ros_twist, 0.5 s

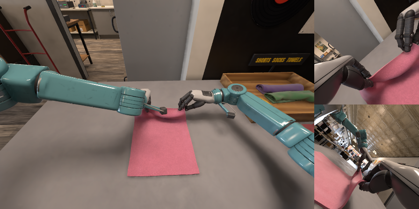R 576 -110 900, 3 67 -74, 5 74 67, 0, tips 17 39 126, 22 51 126, 7 48 125. L 570 42 907, 22 -5 -97, -98 0 -22, 0, tips 14 -37 126, 21 -52 126, 3 -48 126. Base. Head 0 43. Camera 185 0 1286, 73 0 -68, 0 -100 0

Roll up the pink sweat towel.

right_twist: {linear: {x: 0.037, y: 0.000, z: -0.031}, angular: {x: -0.07, y: -0.01, z: -0.06}}
right_gripper: {position: 0.000}
right_thumb: {thumb_x: 0.000, thumb_y: 0.000, thumb_z: 0.000}
right_index: {index_x: 0.000, index_y: 0.000, index_z: 0.000}
right_middle: {middle_x: 0.000, middle_y: 0.000, middle_z: 0.000}
left_twist: {linear: {x: 0.038, y: -0.001, z: -0.033}, angular: {x: 0.00, y: 0.16, z: -0.01}}
left_gripper: {position: 0.000}
left_thumb: {thumb_x: 0.000, thumb_y: 0.000, thumb_z: 0.000}
left_index: {index_x: 0.000, index_y: 0.000, index_z: 0.000}
left_middle: {middle_x: 0.000, middle_y: 0.000, middle_z: 0.000}
cmd_vel: {linear: {x: 0.000, y: 0.000}, angular: {z: 0.000}}
head: {pan: 0.00, tilt: 0.00}
